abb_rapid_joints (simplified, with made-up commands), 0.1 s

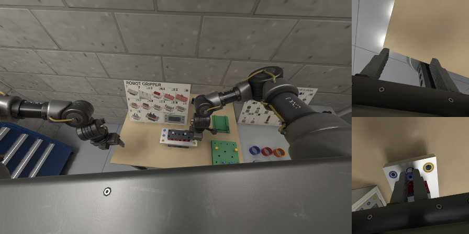R joints 73 18 -118 106 -63 -24 95, 385 -141 89, 0 0 -100, -99 14 0, 11. L joints 82 49 -122 128 -61 -27 -17, 336 316 151, 0 0 -100, 0 -100 0, 76. Torso joints 913. Base. Camera 119 -4 793, 51 -3 -86, -6 -100 0
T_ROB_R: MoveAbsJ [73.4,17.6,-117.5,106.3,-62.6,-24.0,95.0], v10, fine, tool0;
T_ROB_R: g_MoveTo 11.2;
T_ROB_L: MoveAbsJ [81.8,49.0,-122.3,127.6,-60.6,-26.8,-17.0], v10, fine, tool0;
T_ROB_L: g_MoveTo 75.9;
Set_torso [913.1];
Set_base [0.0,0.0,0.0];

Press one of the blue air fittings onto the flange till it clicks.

T_ROB_R: MoveAbsJ [73.8,17.7,-117.3,106.9,-63.0,-23.8,95.5], v30, fine, tool0;
T_ROB_R: g_MoveTo 26.2;
T_ROB_L: MoveAbsJ [81.6,49.1,-122.4,127.6,-60.5,-27.1,-17.1], v10, fine, tool0;
Set_base [-0.1,0.0,0.0];
